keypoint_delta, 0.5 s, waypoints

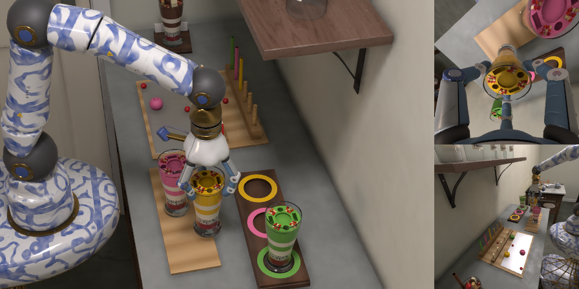R -18 1037 1030, 0 100 0, 75 0 66, 62, tips 0 -38 146, 35 20 146, -35 20 146. Base. Camera 2053, 0 67 74, 100 0 0

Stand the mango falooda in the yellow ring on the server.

R586496606509500514491500489t500523492i470483487m530483487
